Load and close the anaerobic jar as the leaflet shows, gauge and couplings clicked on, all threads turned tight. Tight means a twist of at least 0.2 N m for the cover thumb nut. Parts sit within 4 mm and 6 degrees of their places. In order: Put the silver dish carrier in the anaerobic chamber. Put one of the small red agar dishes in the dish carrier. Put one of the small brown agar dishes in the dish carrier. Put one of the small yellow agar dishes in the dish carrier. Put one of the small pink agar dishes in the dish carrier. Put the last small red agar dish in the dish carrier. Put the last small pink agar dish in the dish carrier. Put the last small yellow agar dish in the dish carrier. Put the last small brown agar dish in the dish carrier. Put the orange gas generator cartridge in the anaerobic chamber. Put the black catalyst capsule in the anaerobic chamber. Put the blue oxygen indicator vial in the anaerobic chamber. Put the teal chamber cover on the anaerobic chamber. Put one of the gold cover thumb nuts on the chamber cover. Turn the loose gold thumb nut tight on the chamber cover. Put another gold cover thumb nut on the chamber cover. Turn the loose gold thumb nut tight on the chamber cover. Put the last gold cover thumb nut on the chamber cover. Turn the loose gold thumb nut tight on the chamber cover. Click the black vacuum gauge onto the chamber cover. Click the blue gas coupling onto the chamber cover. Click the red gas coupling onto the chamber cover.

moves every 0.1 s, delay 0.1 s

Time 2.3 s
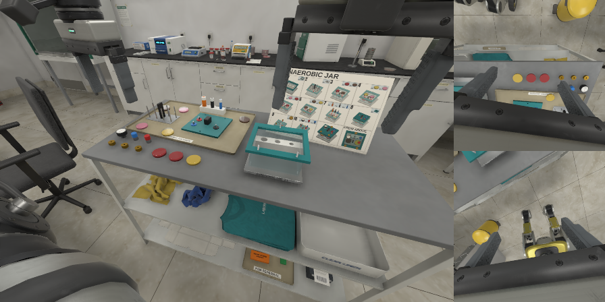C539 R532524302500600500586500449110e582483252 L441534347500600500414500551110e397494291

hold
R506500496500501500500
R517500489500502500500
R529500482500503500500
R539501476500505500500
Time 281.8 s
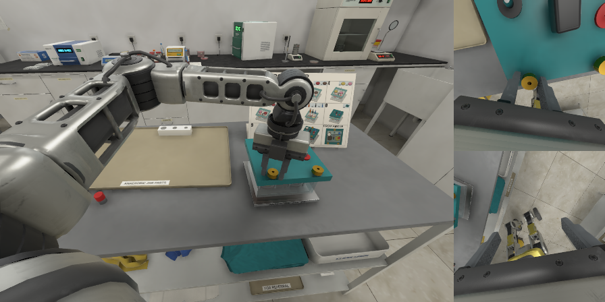C539 R592524263500600500567500426110e616498202 L531581331500600499596500472033e459525337

L500500500500466500500
L500500500500488500500
hold
hold
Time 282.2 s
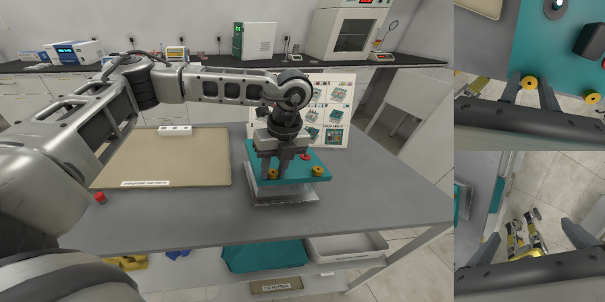C539 R592525263500600500567500426110e616498202 L531581331500600499599500514033e459525337

L500500500500523500467
L500500500500546500500
L500500500500554500500
L500500500500554500500
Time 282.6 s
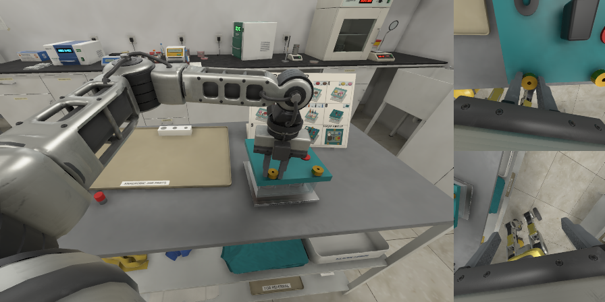C539 R592525263500600500567500426110e616498202 L531581331500600499598500480026e459526337

L500500500500555500500e502498500
L499500500500555500500
L499500500500555500500
L499500500500555500500
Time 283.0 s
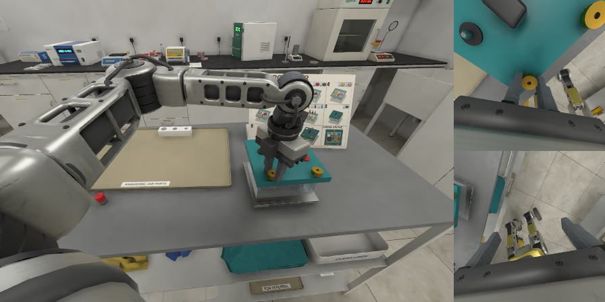C539 R592526263500600500567500426110e616499202 L531582331499600499544500410026e460527338

L499500500500555500500
L499500501500555500500
L499500501500555500500
L499500501500555500500
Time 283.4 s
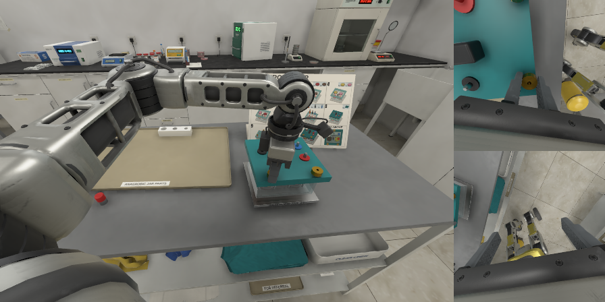C539 R592526263500600500567500426110e616499202 L531582331499600500464500407026e460528338

L499500501500555500500
L499500501500554500500
L499500501500554500500e498498500
L500500501500555500500
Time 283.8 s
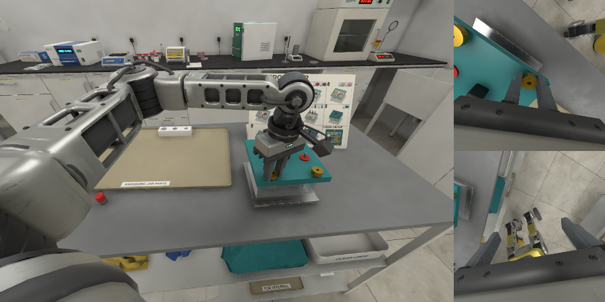C539 R592525263500600500567500426110e616499202 L531582331499600501411500454026e460529338

L500500501500556500500
L500500500500552500500
L500500500500532500500
L500500500500513500500
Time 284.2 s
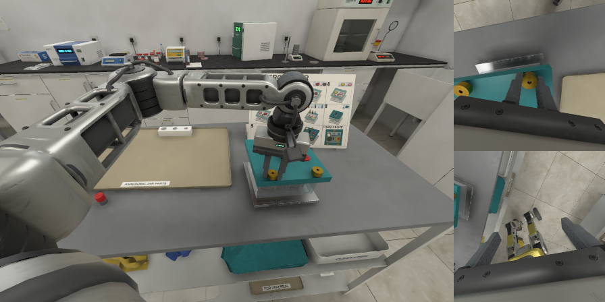C539 R592525263500600500567500426110e616499202 L531582331500600501407500536024e459529338

hold
hold
L499500500500502500518
hold
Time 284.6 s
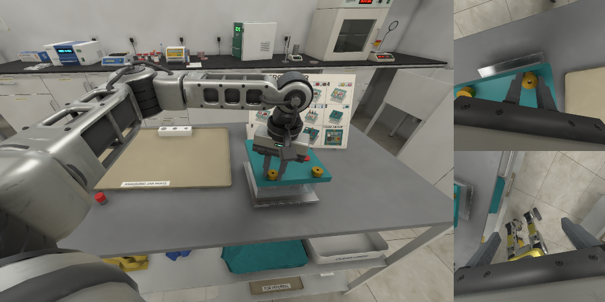C539 R592525263500600500567500426110e616499202 L531582331500600501408500539025e459529338

hold
hold
hold
hold
L500489500500500500516
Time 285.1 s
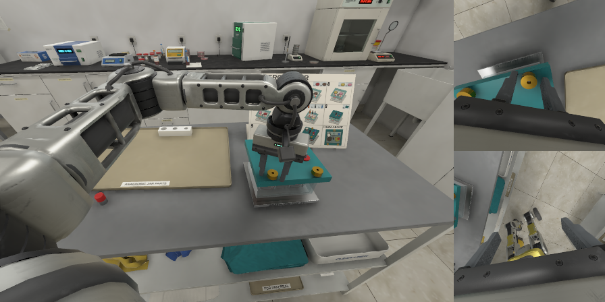C539 R592525263500600500567500426110e616499202 L531582331500600501409500541042e459529338

L498479500
L489480499500498500500
L475488499500495500500
L458494501500491500500
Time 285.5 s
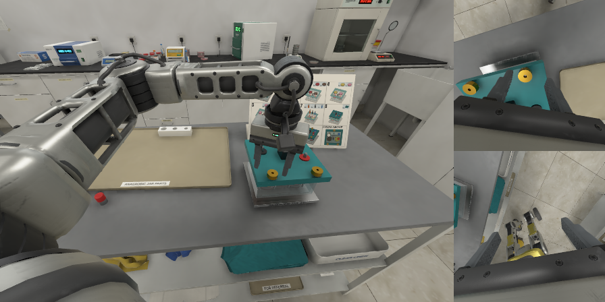C539 R592525263500600500567500426110e616499202 L528575331500600501408500539058e457526338

L445499502499488500500
L438503503499486500500
L437505504500485500500e438504482
L438507507500484501500e438503476
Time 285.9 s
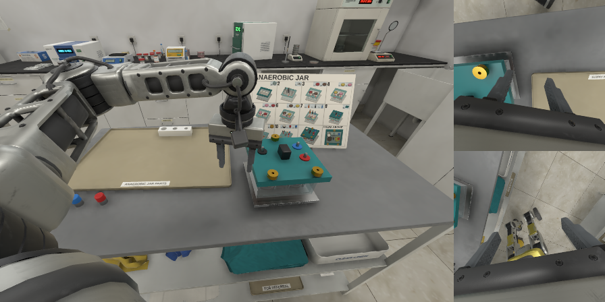C539 R592525263500600500567500426110e616499201 L504575333501600501402501521058e435527335

L438508511500483501500
L438508513499482500500
L439507513499481500500
L439508510500481501500
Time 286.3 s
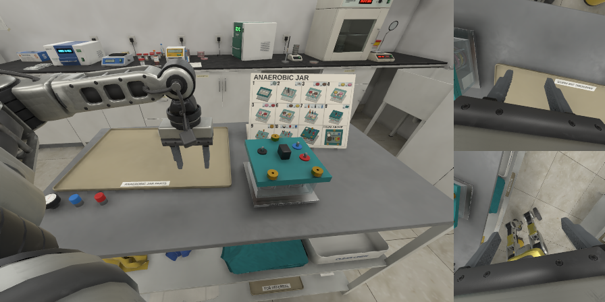C539 R592525263500600500567500426110e616499201 L477578338501600500400501495058e409530323

L438508507500481501500
L438508503500481500500
L438508499500481500500
L438508494500481501500
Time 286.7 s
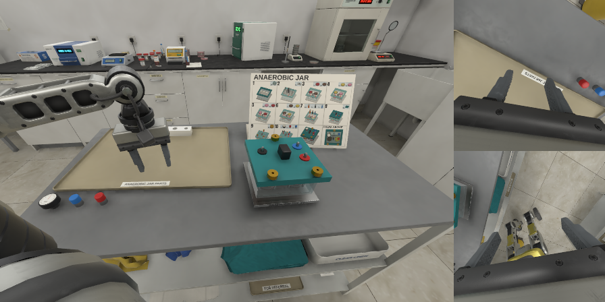C539 R592525263500600500567500426110e616499201 L450582340501600500406501467058e391533303

Re500500501 L438509490500481501500e480506447
L439510487500482500500e485506447
L440511486500482500500e490505449
L440511487499482501500e494501456
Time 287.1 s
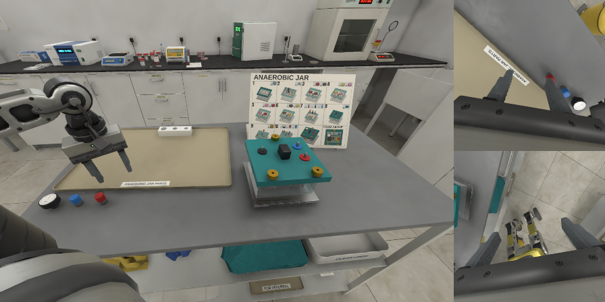C539 R592525263500600500567500426110e616499202 L423586336501600500419501442058e382534280

L440512489500483501500e498502463
L439513492500484501500e499501469
L439513495500485500500e500500478
Re500498499 L440514497500486500500e501502488
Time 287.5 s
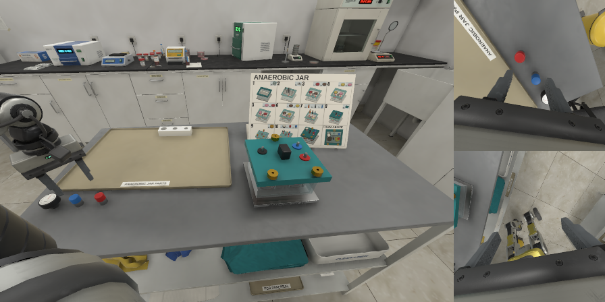C539 R592525263500600500567500426110e616498202 L397591332500600500436500423058e380535263

L444514498500487500500e501504494
L456514498500490501500
L470513500500494501500
L486508501
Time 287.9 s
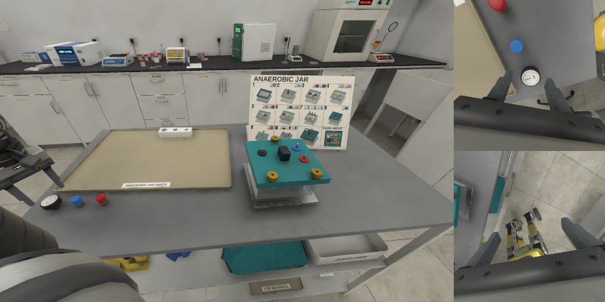C539 R592527263500600500567500426110e616499201 L376598331501600500449501414058e380538259

hold
hold
hold
hold
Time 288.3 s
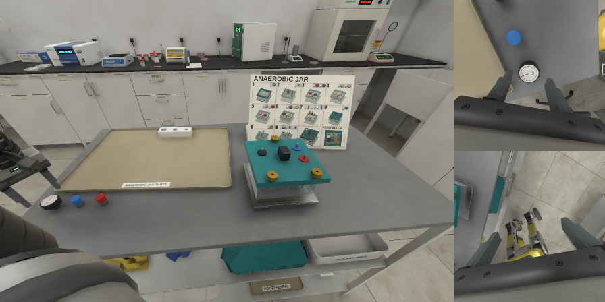C539 R592527263500600500567500426110e616499201 L373600331500600500451500413058e380538260

hold
L500512501500499500500
L500523501
L500524501
L500518500
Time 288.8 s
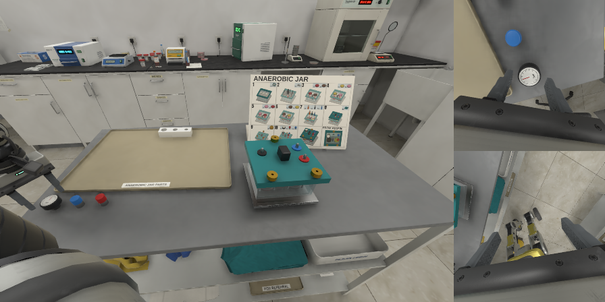C539 R592527263500600500567500426110e616499201 L373605331500600500452500412058e380538261

L500509500
hold
L500500500
hold
L500500500499500500460
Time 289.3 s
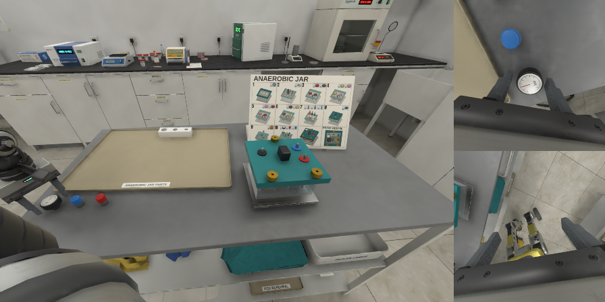C539 R592527263500600500567500426110e616499201 L373610332500600500452500412058e380539261

L500500500499500500460
L500500500500500500460
L500500500500500500490
L500500500500500500490
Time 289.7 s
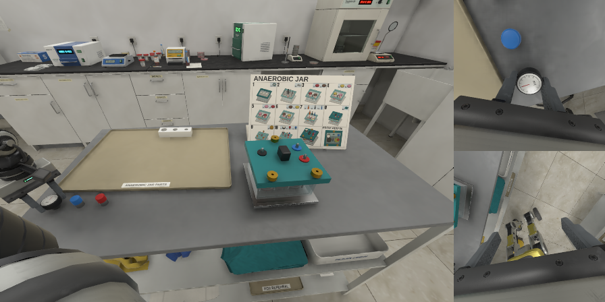C539 R592527263500600500567500426110e616499201 L373610332500600499452500412042e380539262

L500500500500500500490
hold
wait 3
L500488500e500500498
L503476500e500498496
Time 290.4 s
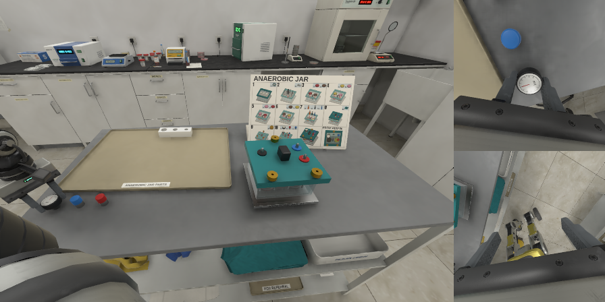C539 R592527263500600500567500426110e616499201 L373609331500600499452500412042e380538262

L515470503e500497496
L528469505
L542471508
L553475511500500500500
